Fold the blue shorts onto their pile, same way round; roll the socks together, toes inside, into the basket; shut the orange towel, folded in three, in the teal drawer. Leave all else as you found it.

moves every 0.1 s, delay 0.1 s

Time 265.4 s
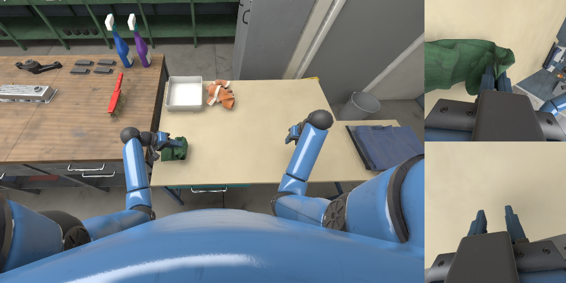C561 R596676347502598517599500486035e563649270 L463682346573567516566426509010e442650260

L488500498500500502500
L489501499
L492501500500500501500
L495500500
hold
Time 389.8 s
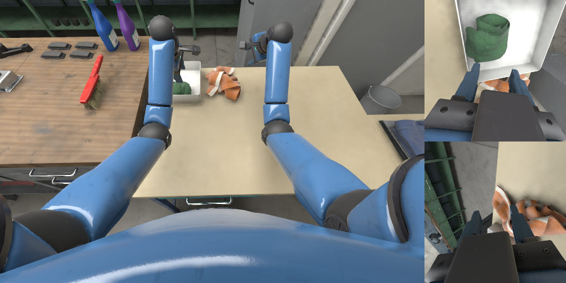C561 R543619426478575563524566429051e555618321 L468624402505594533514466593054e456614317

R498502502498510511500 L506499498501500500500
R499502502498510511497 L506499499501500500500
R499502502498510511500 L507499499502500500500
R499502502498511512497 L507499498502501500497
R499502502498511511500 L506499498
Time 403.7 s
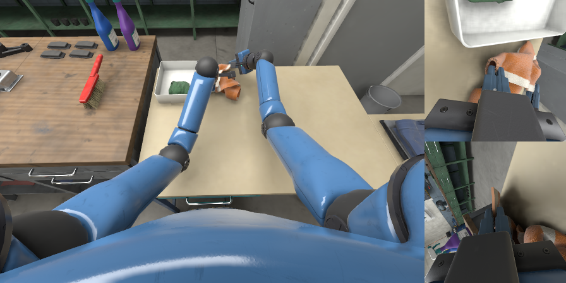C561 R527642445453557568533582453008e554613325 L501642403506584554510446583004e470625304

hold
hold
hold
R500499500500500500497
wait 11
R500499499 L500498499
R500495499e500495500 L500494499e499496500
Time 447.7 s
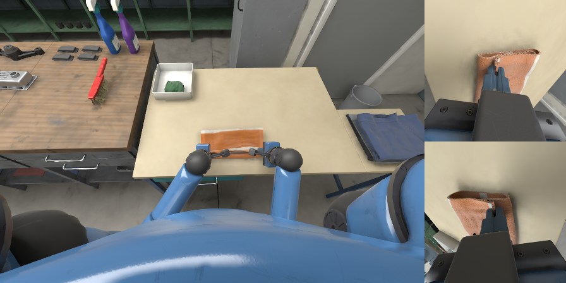C561 R556671333491583555502555416004e551649227 L495671332509583555498445584004e444652241

L500500500501500500500
hold
hold
R500499498501500500506 L500499498500500500510
R500499497501500500517 L500499497500500500517
R501499496500500500500 L500499496
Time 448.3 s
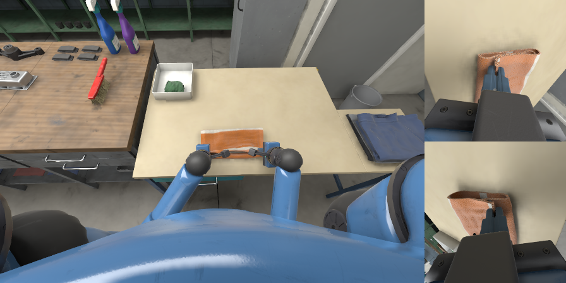C561 R556671333491583555502555417004e550649226 L496671331509583555498445583004e444652241

R501499496500500500521 L500499496500500500527
R500499496 L500499496
R500499496500500500510 L500500496500500500511
R500499496 L500499496
R500499496 L500498496
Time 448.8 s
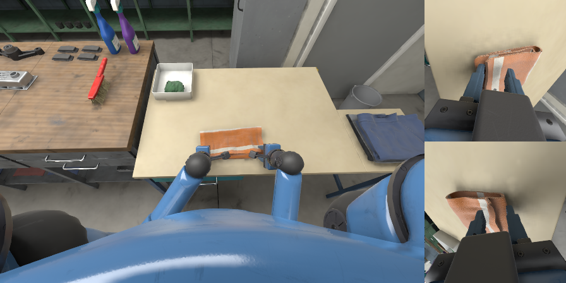C561 R556670331491583555502556417042e550648224 L496671329509583555498445583042e443652240

R500497496 L500496496
R500494496 L500494496
R501491495 L500491496
R501488495 L500488495
R501486496 L500485495501499501500
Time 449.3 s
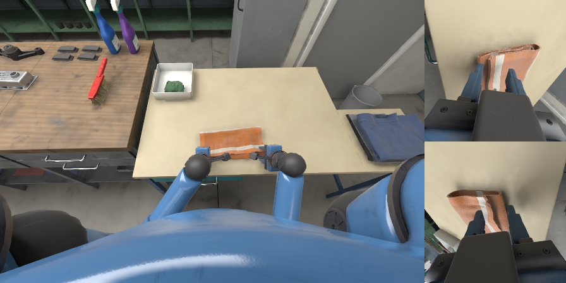C561 R556668329491583555502556417042e549647222 L495668327509583555498445583042e442652239

R500485497501500500500 L500484497
R500485499 L499485499500499501500
R500486502 L499487500
R500487506499500500500 L498488501500500501500
R500488510 L497488502501499501500
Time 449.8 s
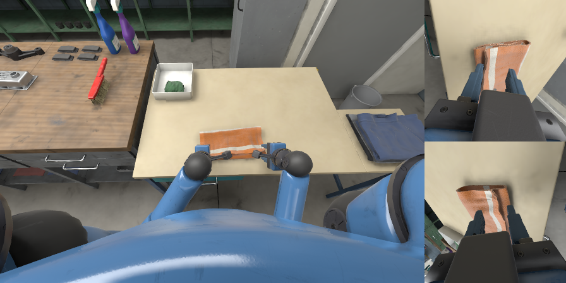C561 R557660328491582556502556417042e549648225 L495660325507583556497444583042e444652242

R500488512 L497489503501499501500
R499488513499500500500 L496490504
R499489514 L496491505500499501500
R500491515 L496492506
R500493513 L497495505500500501500
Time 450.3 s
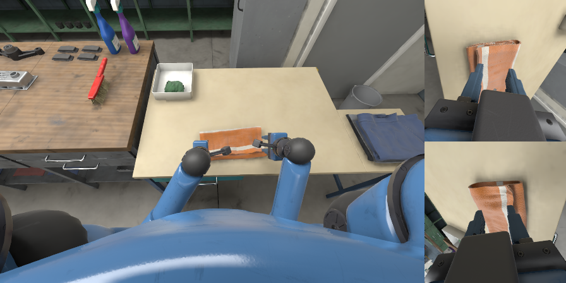C561 R556653334491583555502555417042e552651238 L493654327505582557497443582042e447652245

R499496509 L498497504501500501500
R499498504
hold
hold
hold
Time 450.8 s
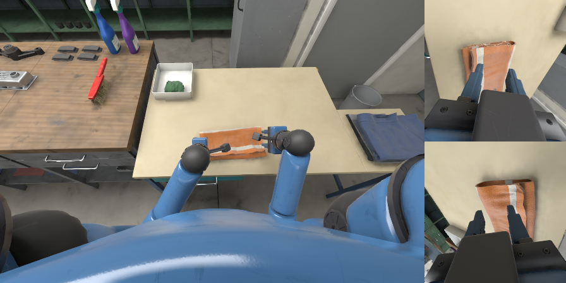C561 R556651338491583555502555417042e553652244 L492653329504582558498442582042e448652246

hold
B494500500
B482499499
B469498498
R501497495 B458497498
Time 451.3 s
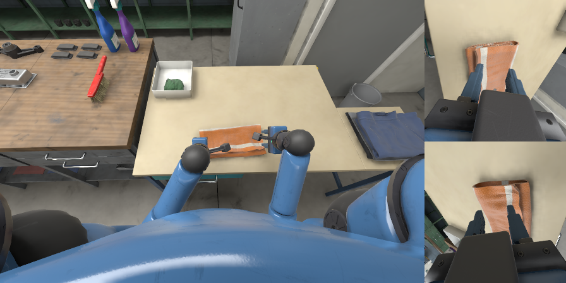C561 R556652337491584554502554416042e553652243 L493653328504582557498443582042e448652246

B449496498
B443496497
B439496497
B438496497
B439496497
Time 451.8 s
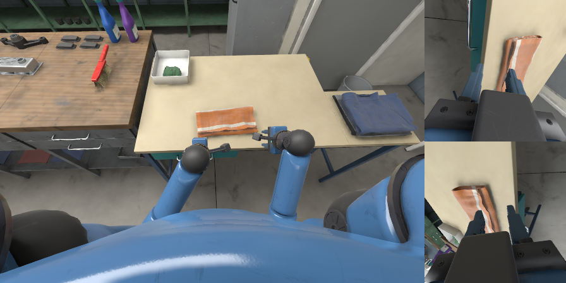C561 R556651338491583555502555417042e553652247 L492653329504582558498443582042e448652250

B443496497
B449497498
B458497498
B468498498
B480498499
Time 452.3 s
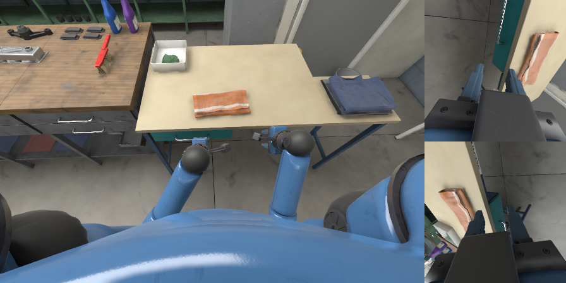C561 R556651339491583555502555417042e553652245 L492652329504581558498442581042e448652248

B491499500
hold
hold
hold
hold
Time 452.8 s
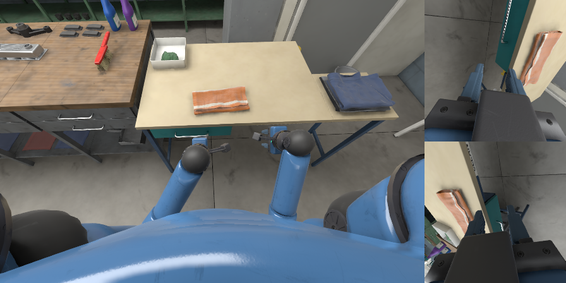C561 R556651338491583555502555417042e553652243 L492653329504582557498443582042e448652246

hold
hold
hold
hold
L499503503
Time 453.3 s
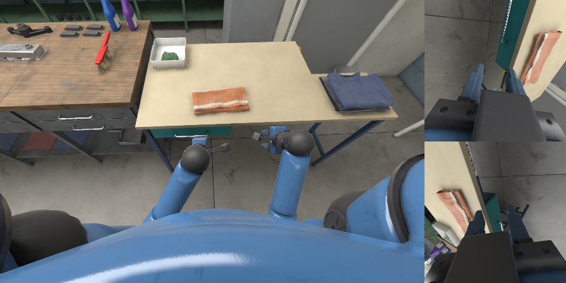C561 R556651338491583555502555417042e553652244 L492653329504582558498442582042e448652247

L497506505501500500500
L495510507503499501500
L494514510503499501497
L492517513504499501500
L491518515504498501496
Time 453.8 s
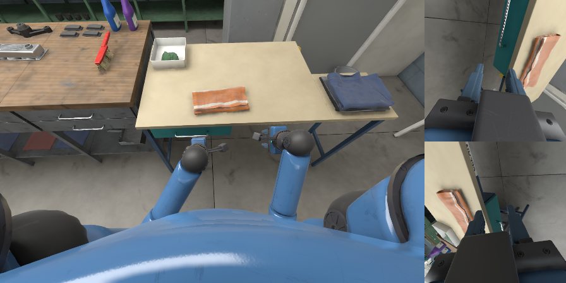C561 R556651338491583555502555417042e553652244 L490658333502580561498440580042e446652244

L491519515504498501500
L491519515504499501500
L491518515505499501500
L491518515505499501500
L491519515504498501500
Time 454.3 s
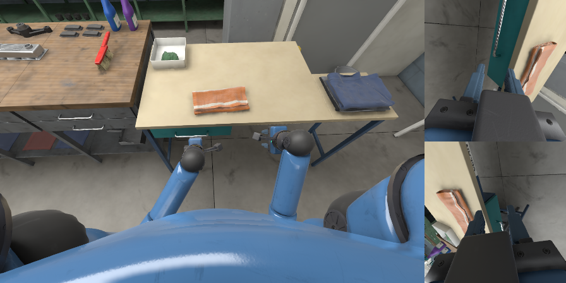C561 R556651338491583555502555417042e553652244 L485669342499574567497433574038e444652240

L491519515504498501497
L491518516505499501500
L491518515504500501500
L491518515504500501500
L492518516504500500496
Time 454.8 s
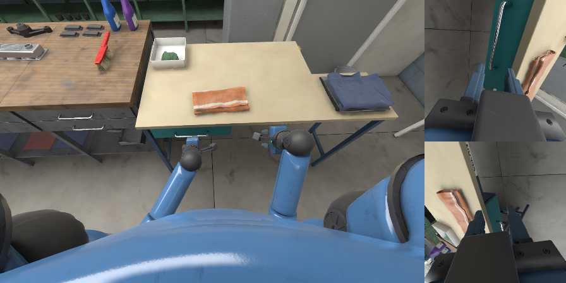C561 R556651338491583555502555417042e553652244 L480679351496569572497428569035e443652239

L492518516504500500500
L491517515504500500500
L492515513504500500500
L493513512503500500500
L495510509503500500500
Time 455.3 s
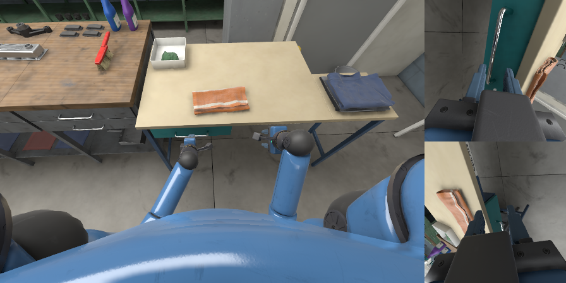C561 R556651338491583555502555417042e553652244 L476688358496564577497423564033e445652241

L496507506
L498503503
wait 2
L501500500
L500501501
L500502502
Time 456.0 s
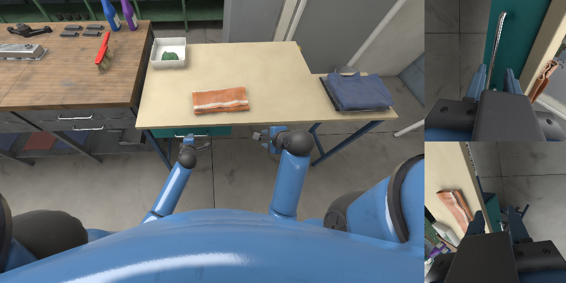C561 R556651338491583555502555417042e553652244 L474692361496562579497421562033e445652242

L500503503
L500504503
L499504503
L499504503
L500504503
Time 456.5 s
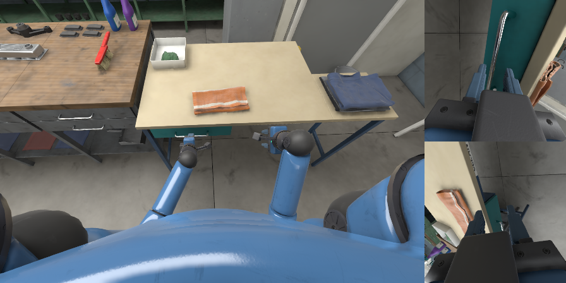C561 R556651338491583555502555417042e553652244 L474693363496562579497421562033e446652243

L500503504
L499503504
L499504504
L500504504500500501500
L500504504
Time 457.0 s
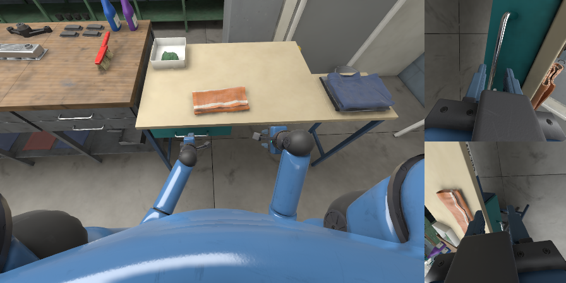C561 R556651338491583555502555417042e553652244 L474696365496562579496421562033e447652245

L500503503
L500503504
L500504504
L500504504
L500503504
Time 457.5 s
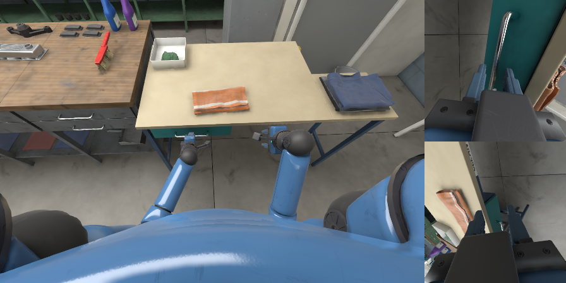C561 R556651338491583555502555417042e553652244 L474698367496562579497421562033e448652247

L500503504
L499503504
L499503504
L500503504
L500503505
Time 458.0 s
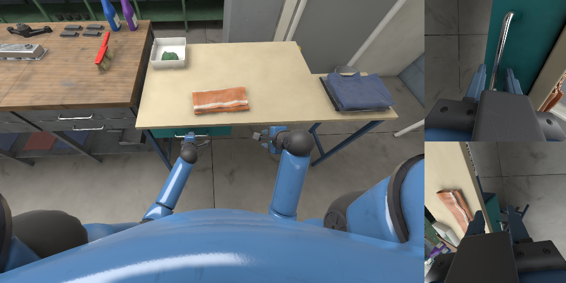C561 R556651338491583555502555417042e553652244 L474700370496562579497421562033e448652250

L500503504
L500503504
L499503504
L499502503
L500501502
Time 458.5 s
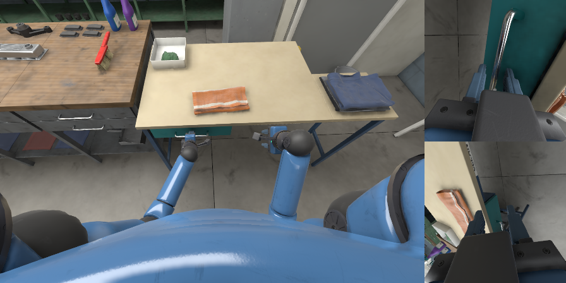C561 R556651338491583555502555417042e553652244 L474702372496562579497421562033e449652252

hold
hold
L500500499500500500493
L500500500
hold
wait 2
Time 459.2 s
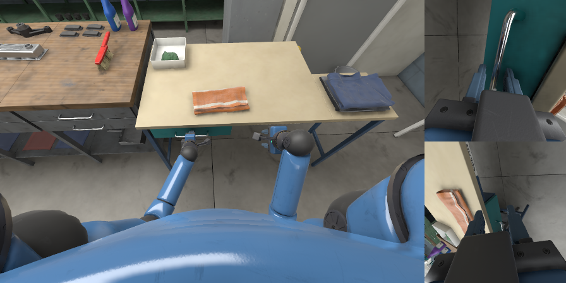C561 R556651338491583555502555417042e553652244 L474702373496562579497421562033e449651253

hold
L500500500500500500494
hold
L500500501
L500500501500500500494
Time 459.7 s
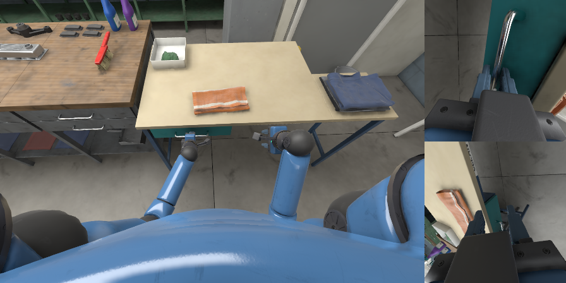C561 R556651338491583555502555417042e553652244 L474702373496562579497421562020e449651253

hold
L500501500500500500486
hold
L500501501
hold
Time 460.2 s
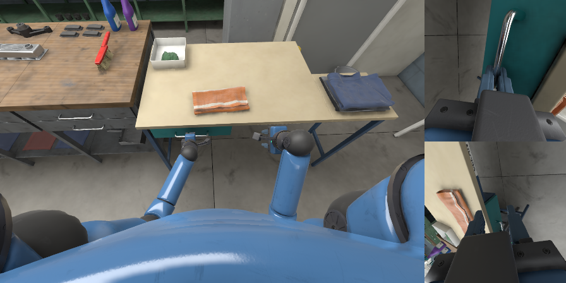C561 R556651338491583555502555417042e553652244 L474702373496562579497421562011e449651253

L500502502
hold
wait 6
L500502501
L500502499
L500502496
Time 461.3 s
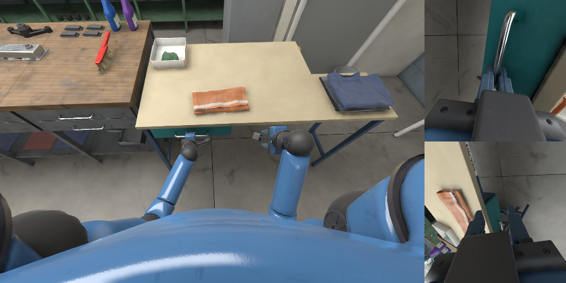C561 R556651338491583555502555417042e553652244 L474702373496562579497421561011e450651253

L501502492498501500500
L501502487
L501503482497500499500
L501503479496500499500
L501503479496500499500
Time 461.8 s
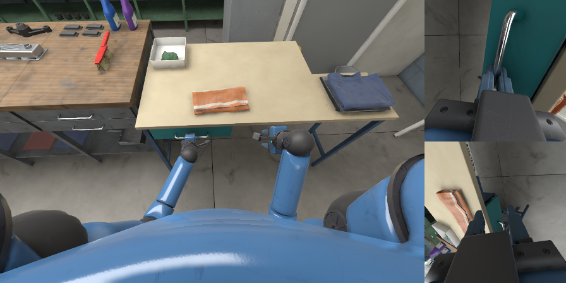C561 R556651338491583555502555416042e553652243 L474702370496563578497422563011e449652250

L501503480496500500500
L501503480496500500500
L502503480496500500500
L502503480496500500500
L502503479495501499500
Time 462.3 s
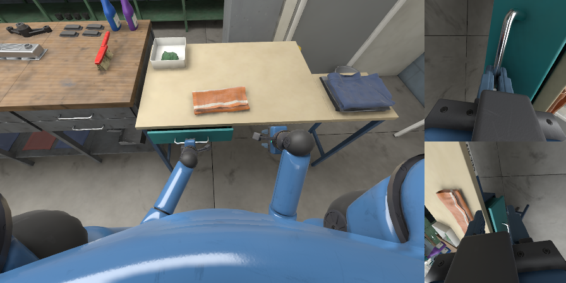C561 R556651338491583555502555417042e553652243 L474702362496566575497425566011e447652244

L501503479
L501503480496500500500
L502504480496500500500
L502504480496500500500
L502504480495500500500
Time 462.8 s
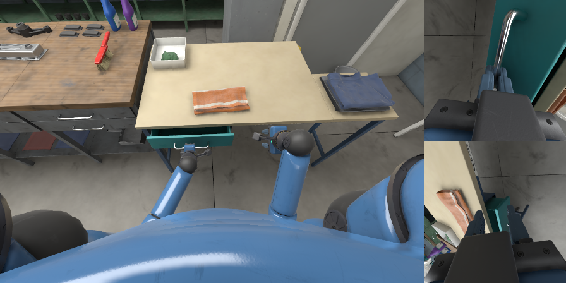C561 R556651338491583555502555417042e553652243 L475702354496570572497428570011e444652239

L502504480495500500500
L502504480495500500500
L502504479495500499500
L502504480495500499500
L502504480495501499500
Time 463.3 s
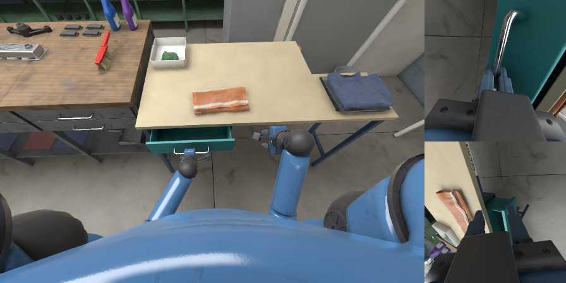C561 R556651338491583555502555417042e553652243 L475703346496574567496432574011e442651235

L502504480495501500500
L502504479494500500500
L502504479494500500500
L502504480495500500500
L502504480495501500500
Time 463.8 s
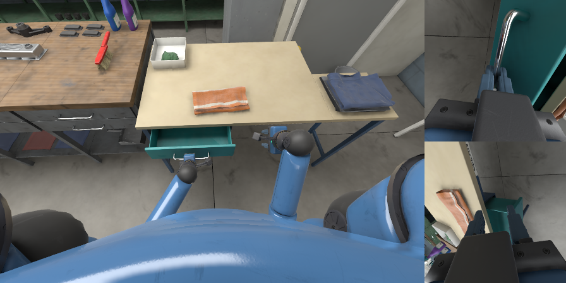C561 R557651338491583555502555417042e553652243 L475703338497578562496438578011e439651231

L502504480495501500500
L502504482495501500500
L502504484495501500500
L502504486495501500500
L502504489
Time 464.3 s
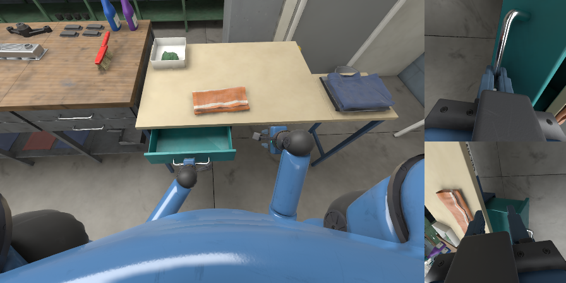C561 R556651338491583555502555417042e553652243 L476703331497581558496442581011e437650228

hold
L501503494
hold
hold
L501503494
L501503493
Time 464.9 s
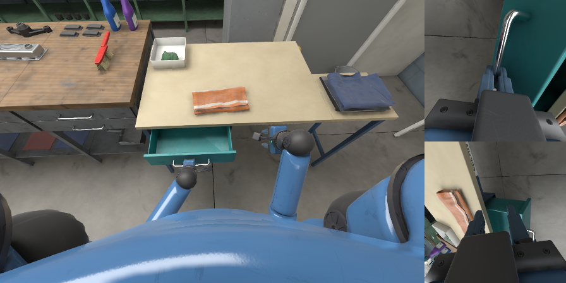C561 R556651338491583555502555417042e553652243 L476703329497582557496443582011e436650227

L501504491498501500500
L501503490497501500500
L501503489496501500500
L501503489
L501503489497501500500
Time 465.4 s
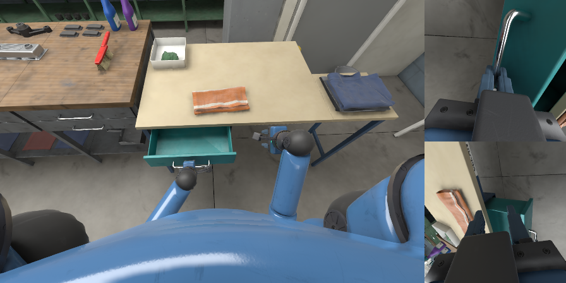C561 R556651338491583555502555417042e553652243 L476703327497583555496445583011e436650226

L501503489497501500500
L501503488497501500500
L501503488496500500500
L501503488
L501503489497501500500
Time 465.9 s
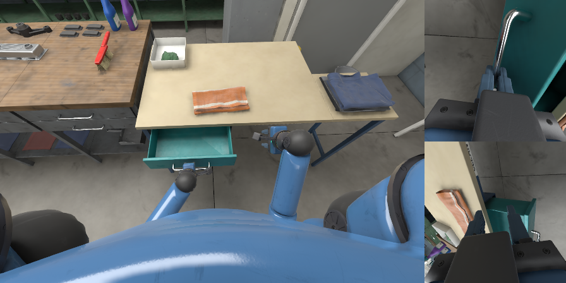C561 R556651338491583555502555417042e553652243 L476703323498585553496447585011e434649225

L501503489497501500500
L501503488
L501503488497500500500
L501503489496500500500
L501503489
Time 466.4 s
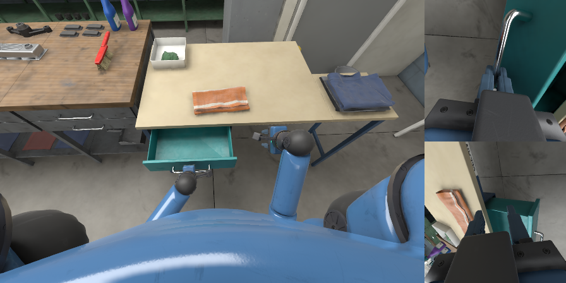C561 R556651338491583555502555417042e553652243 L476703320498586551496449586011e433649224

L501503489497501500500
L501503488497501500500
L501503488497500500500
L501503489497500500500
L501503489496500500500
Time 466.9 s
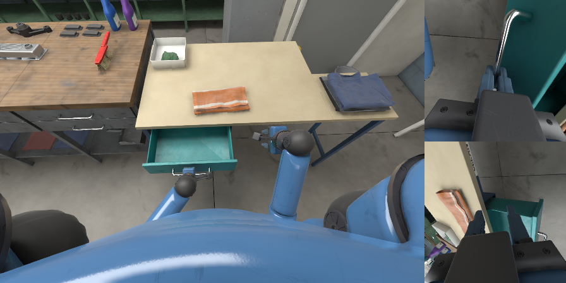C561 R556651338491583555502555417042e553652243 L476703317498587549496451587011e432648223

L501503489
L501503489497500500500
L501503488497500500500
L501503488496501500500
L501503489
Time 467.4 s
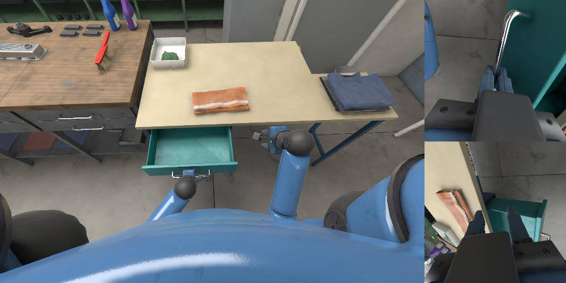C561 R556651338491583555502555417042e553652243 L476703313498589546496454588011e430648222

L501503489497500500500
L501502488497500500500
L501502489497500500500
L501502489497500500500
L501502489497500500500
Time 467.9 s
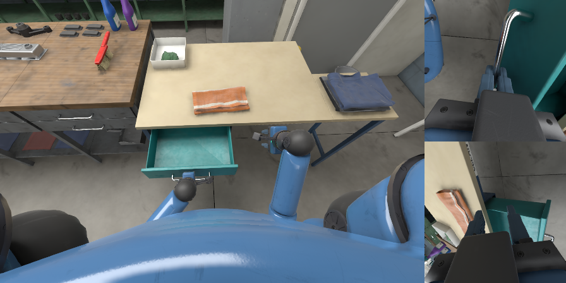C561 R556651338491583555502555417042e553652243 L476703310498590544496456590011e429647221

L501502489497501500500
L501502489496501500500
L501502489
L501502489497500500500
L501502489497500500500
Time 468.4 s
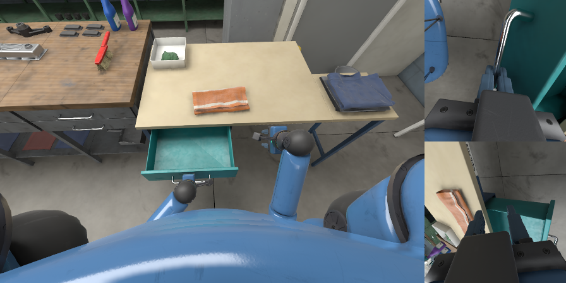C561 R556651338491583555502555417042e553652243 L476703307498591541496458591011e427647220

L501502489497500500500
L501502488497500500500
L501502488497501500500
L501502489497501500500
L501502489497500500500
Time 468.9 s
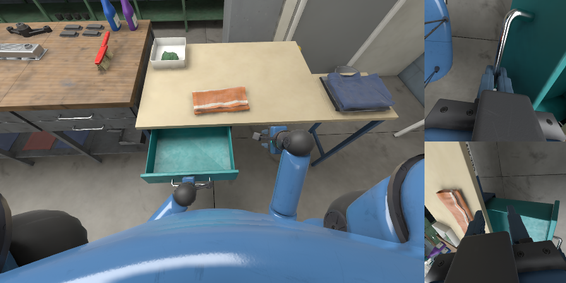C561 R556651338491583555502555417042e553652243 L477703303498592539496461592011e426646220

L501502489497500500500
L501502489496500500500
L501502489
L501502489497501500500
L501502489497501500500
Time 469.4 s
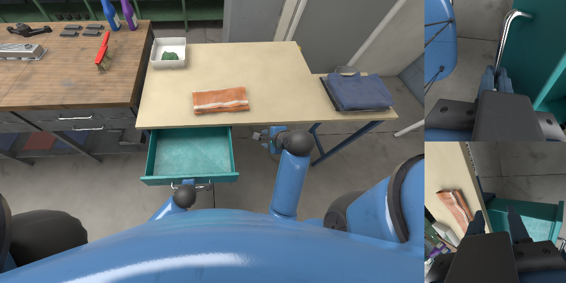C561 R556651338491583555502555417042e553652243 L477703300498593537496463593011e424646219

L501502489497500500500
L501502489497500500500
L501502489497501500500
L501502489497501500500
L501502489497500500500
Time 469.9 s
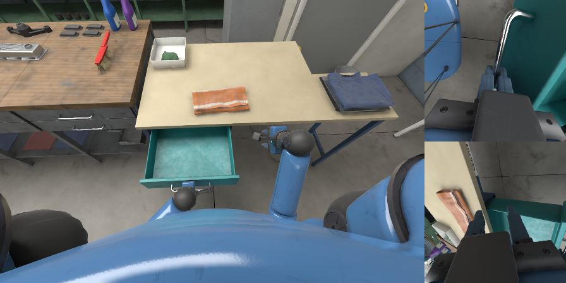C561 R556651338491583555502555417042e553652243 L477703297498594534496466594011e422645219

L501502490497500500500
L501502491497501500500
L501502492
hold
hold
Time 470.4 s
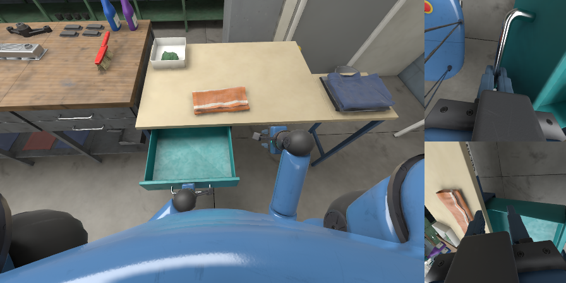C561 R556651338491583555502555417042e553652243 L477703294498595533496467594011e421645219

L500499499500500500500
hold
hold
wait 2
L500500500
hold
